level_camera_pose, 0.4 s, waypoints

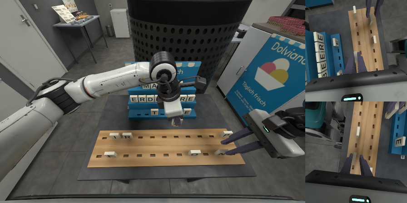R 292 412 132, -31 95 0, -1 0 100, 28. L 105 374 227, 31 95 1, 2 1 -100, 11. Base. Head 0 48. Camera 1353, 0 74 67, 100 0 0
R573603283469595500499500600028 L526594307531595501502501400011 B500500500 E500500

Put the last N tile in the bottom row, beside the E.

R572614282469595499498500600028 L502595315530595501501500400000
